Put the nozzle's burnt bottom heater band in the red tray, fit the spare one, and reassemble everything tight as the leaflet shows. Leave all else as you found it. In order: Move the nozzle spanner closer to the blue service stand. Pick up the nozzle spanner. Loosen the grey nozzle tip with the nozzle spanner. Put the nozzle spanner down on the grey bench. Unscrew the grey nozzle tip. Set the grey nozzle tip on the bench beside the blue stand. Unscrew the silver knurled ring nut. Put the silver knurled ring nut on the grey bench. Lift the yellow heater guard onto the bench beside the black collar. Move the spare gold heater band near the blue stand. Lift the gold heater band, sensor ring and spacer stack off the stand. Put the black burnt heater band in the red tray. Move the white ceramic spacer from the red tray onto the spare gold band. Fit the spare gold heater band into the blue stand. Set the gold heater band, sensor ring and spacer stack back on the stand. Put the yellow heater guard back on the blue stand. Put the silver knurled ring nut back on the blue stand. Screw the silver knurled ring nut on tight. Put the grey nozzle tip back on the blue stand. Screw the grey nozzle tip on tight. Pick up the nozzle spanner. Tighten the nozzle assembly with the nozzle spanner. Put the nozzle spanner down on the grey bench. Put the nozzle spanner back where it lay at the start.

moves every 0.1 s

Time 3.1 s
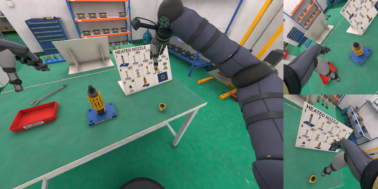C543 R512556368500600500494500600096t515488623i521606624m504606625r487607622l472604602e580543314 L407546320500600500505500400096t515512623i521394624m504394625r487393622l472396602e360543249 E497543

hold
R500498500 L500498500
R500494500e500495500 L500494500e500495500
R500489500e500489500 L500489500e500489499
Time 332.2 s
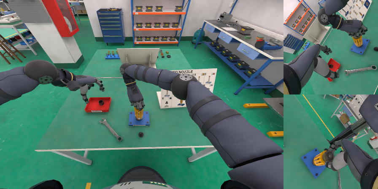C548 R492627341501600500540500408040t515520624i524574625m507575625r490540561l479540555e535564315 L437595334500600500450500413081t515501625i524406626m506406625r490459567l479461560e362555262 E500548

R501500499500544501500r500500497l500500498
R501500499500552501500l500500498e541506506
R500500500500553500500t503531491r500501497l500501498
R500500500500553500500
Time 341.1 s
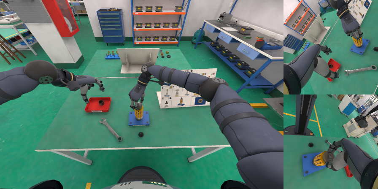C548 R492627341500600499431500428039t514520624i525573625m506574625r490541558l478540552e564568315 L437595334500600500450500413081t515501625i524406626m506406625r490459567l479461560e362555263 E500548

R500500501500549500500e548497490
R500500501500549500500
R500500501501546500500t504531490r499502499l500501499
R500500501501542501500e527477493
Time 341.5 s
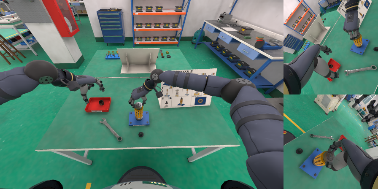C548 R492627341500600500401500488039t514520624i524573625m506574625r490542556l478542551e582566311 L437595334500600500450500413081t515501625i524406626m506406625r490459567l479461560e362555263 E500548

R500500502500539501500
R500500502500535500500
R501500501500532500500e505484499 Le501500500
R501500501500527500500
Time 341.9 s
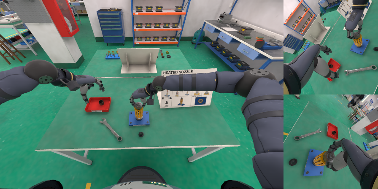C548 R492627341499600500407499536039t512520624i524573625m507575625r490543556l478542551e587556310 L437595334500600500450500413081t515501625i524406626m506406625r490459567l479461560e362554263 E500548

R501499502500517500500t507531491m499484495e503508498
hold
Rt509531491
hold
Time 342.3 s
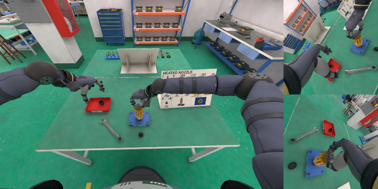C548 R491628341499600500410499544039t511520624i524573625m507575625r490543556l478542551e588559309 L437596334500600500450500413081t515501625i524406626m506406625r490459567l479461560e362554263 E500548

R501500502500506499500
R501500502500520499500t510531491e500521498
R501500502500532499500e500535496
R502499502500527500500
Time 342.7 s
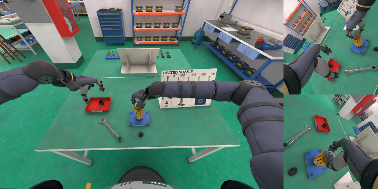C548 R491628341499600500427500568039t512520624i524572625m507575625r490543556l478542551e588566308 L437595334500600500450500413081t515501625i524406626m506406625r490459567l479461560e362554263 E500548

R502499502500513500500
hold
Rt512531491
Rt510527493i497487497m499486496
Rt504511498i499495499m499494498
Rt500499500i500501500m500501500
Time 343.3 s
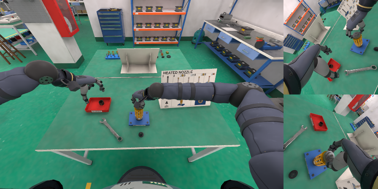C548 R491628341499600500430499572040t512519624i525573625m507575625r489543556l478542551e588568308 L437595334500600500450500413081t515501625i524406626m506406625r490459567l479461560e362554262 E500548

Rt500498500i500502500m500502500
Rt500497500i500503500m500503500
R501500501500501500500t500497500i500503500m500503500
Rt501492500i499508500m500507500r500499504l501499503
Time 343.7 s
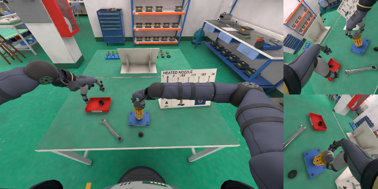C548 R492627342499600500431499573047t512516624i525577625m507579625r489543556l478542551e588568308 L437595334500600500450500413081t515501625i524406626m506406625r490459567l479461560e362554262 E500548

Rt502494500i499508500m499504500l500499503
R499500499t502496500i499504500r500498507l501498506
Rt502499500r500500504l500499503
Rt501500500r500501503l500500503
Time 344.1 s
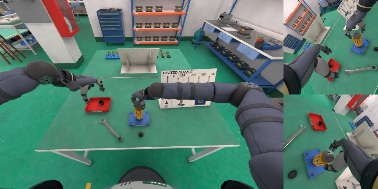C548 R492627342499600500432499573058t514510624i524583625m506583625r490541562l478540556e588568308 L437595334500600500450500413081t515501625i524406626m506406625r490459567l479461560e362554262 E500548

Rr500500502l500500502
hold
hold
Rt501507500i500493500m500493500r500499502l501499502
Rt501513500i500488500m500488500
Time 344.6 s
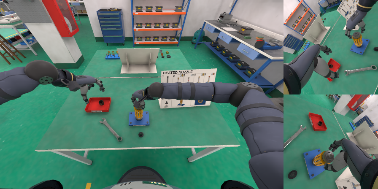C548 R492627342499600500431499573051t515514624i524579625m506579625r490541565l478539559e588568308 L437595334500600500450500413081t515501625i524406626m506406625r490459567l479461560e362554262 E500548

Ri500488500m500488500
Rt500504500i499498500m500498500
Rt501514498i499495499m500495498r500500498l500501498
R501501499t502527493i498489497m500490495r500500497l501500497
R501501499500507500500t503530491i498486497m500487495l501500497
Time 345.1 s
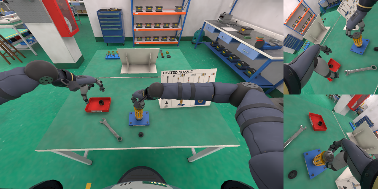C548 R492628341499600500432499574040t515520624i524575625m506575625r490540564l479539558e588568308 L437595334500600500450500413081t515501625i524406626m506406625r490459567l479461560e362554263 E500548

R500500500500525500500t503531491i498483496m500484495r500500497l501501497
R500500501500541500500r500500497l501500497
R501500501500547500500t507530491m499483495l500500498e468514509
R501500500500541499500t512530491r500501497l500500498
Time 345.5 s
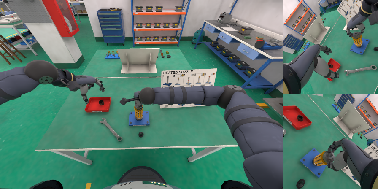C548 R492627341499600500481500598038t505521623i525573625m507575625r490540561l479539554e580573310 L437595334500600500450500413081t515501625i524406626m506406625r490459567l479461560e362554262 E500548

R501500500500524499500t516530492m498483495l500500498
Rt519530492r500501497l500501498
R502499500t521531491l500501498
hold
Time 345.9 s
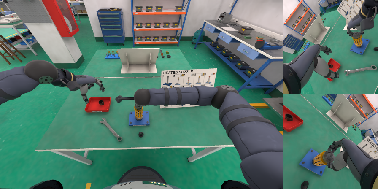C548 R491627341499600500493500600038t505521623i525572625m507575625r490541558l478540552e575575311 L437595334500600500450500413081t515501625i524406626m506406625r490459567l479461560e362554262 E500548

R501500500500508499500t521530491r500501498l500501499
R501500500500524500500t522531491
R501500500500532500500e472508504
R499500499500521500500t522531490m499487496r500501499
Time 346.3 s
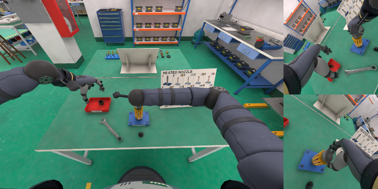C548 R493627342500600500523500597035t508522624i525573625m506569624r490542556l478541551e568577312 L437595334500600500450500413081t515501625i524406626m506406625r490459567l479461560e362554263 E500548

Rt521529491i496484496m500492497
R493499500t519526492i496485496m500494498 L497501500
R492499501t518523494i496485497m500496499
Rt518522494
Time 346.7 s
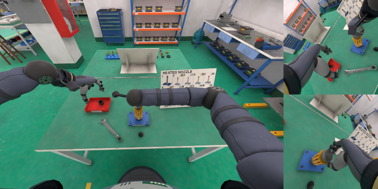C548 R492628341501600500525500597034t508522624i524574625m505569624r490543556l478541551e567577313 L436595334500600500450500413081t515501625i524406626m506406625r490459567l479461560e361554262 E500548

Rt512514497i498491498m500497499
Rt502502500i500498500m500499500
Rt500499500i501501500m500501500
Rt502498500i501503500m501502500
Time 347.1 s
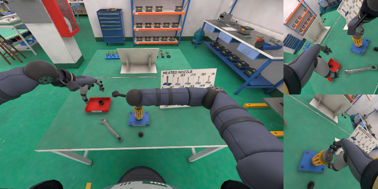C548 R492627342500600501525499597038t505520623i524575625m504571625r490543556l478541551e566577313 L436595334500600500450500413081t515501625i524406626m506406625r490459567l479461560e362554262 E500548

Rt503497500i500504500m501503500
R497500499t505494500i500506500m501505500r500499501l500499501 L500500500
R499500499500500500500t507491501i500508500m501510500r500499502l501498503
Rt506492501i500504500m501511500r500499505l501498505
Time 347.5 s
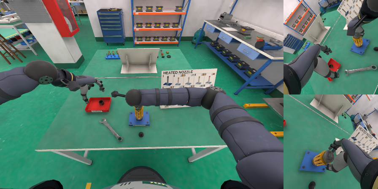C548 R492627341500600501526499597055t512512624i524583625m506580625r490542557l478540553e566577313 L437595334500600500450500413081t515501625i524406626m506406625r490459567l479461560e362554262 E500548

Rt504497501m501507500r500499504l500500504
Rm500501500r500499507l500500503
hold
Rt501501500l500500502
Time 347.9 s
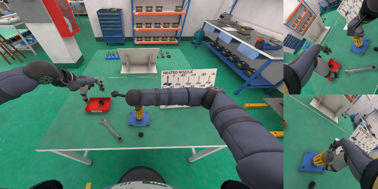C548 R492627341500600501526499597058t514510625i524583625m506583625r490540564l478539557e566577313 L437595334500600500450500413081t515501625i524406626m506406625r490459567l479461560e362554262 E500548

Rr500500502
Rl500500502
Rl501500501
R500495500l501500501
R500482500
R500474499500498500500
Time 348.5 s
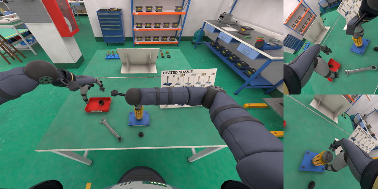C548 R492624341500600501526499597058t515511625i524583625m506583625r490540566l479540559e566576313 L437595334500600500450500413081t515501625i524406626m506406625r490459567l479461560e362554262 E500548

R501476495500493500500
R502484492500487500500
R502492490500483500500
R502498489500482500500e519494497
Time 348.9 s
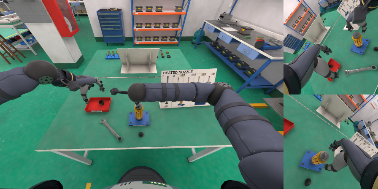C548 R492617338500600501509499600058t515511625i524583625m506583625r490540566l479540559e571572313 L437595334500600500450500413081t515501625i524406626m506406625r490459567l479461560e362554262 E500548

R502500489500481500500e520494496
R502500489499481500500e520496495
R502500488499481500500e520496495
R502500488500481501500
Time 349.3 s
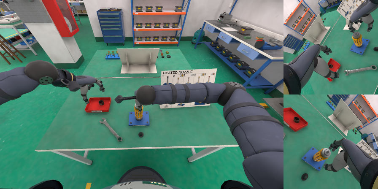C548 R493617334500600500481500598058t515511625i524583625m506583625r490540566l479540559e579570311 L437595334500600500450500413081t515501625i524406626m506406625r490459567l479461560e362554262 E500548

R502500488500481501500
R502500489500481500500
R502500489500481500500
R502500489500481500500t500505500i500495500m500494501
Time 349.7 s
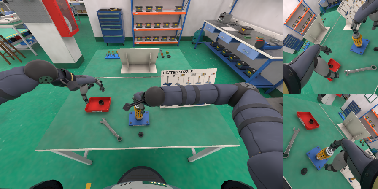C548 R493617329500600501457499590058t515511625i524583625m506583625r490540566l479540559e587569308 L437595334500600500450500413081t515501625i524406626m506406625r490459567l479461560e362554262 E500548

R502500488499481500500m500490501
R502499488499481500500i500495500m500495500e515492494
R502499489500481501500t500504500i500495500m500496500
R502500488500481501500t500504500i500495500
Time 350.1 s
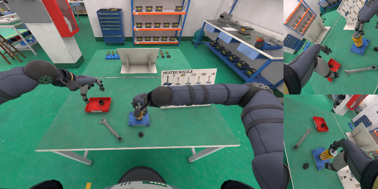C548 R494617324500600500431499572046t515516625i524577625m506575625r490540566l479540559e593566306 L437595334500600500450500413081t515501625i524406626m506406625r490459567l479461560e362554262 E500548

R502500488500481500500t500504500
R502500489500481500500t500505499i499497500m500497499
R501500489500481500500t500501500i500499500m500499500
R502500489499481500500t500501500
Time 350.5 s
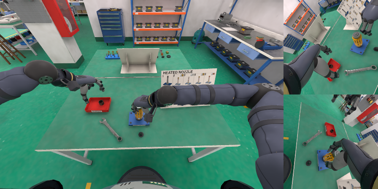C548 R495617319500600501413499550037t515521624i524573625m506572625r490540566l479540559e597565303 L437595334500600500450500413081t515501625i524406626m506406625r490459567l479461560e362554262 E500548

R502500489499481500500i500501500
R502501489500481500500
R502504489500481500500
R502509491500481500500e502499499
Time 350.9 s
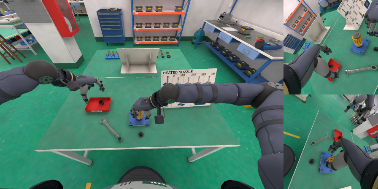C548 R496617314500600500403500524038t515521624i524573625m506573626r490540566l479540559e599563302 L437595334500600500450500413081t515501625i524406626m506406625r490459567l479461560e362554262 E500548

R501519493500481500500e500504500
R500529496500481500500e496512501
R500538497499480500500e492518502
R500544499500480500500e490522502
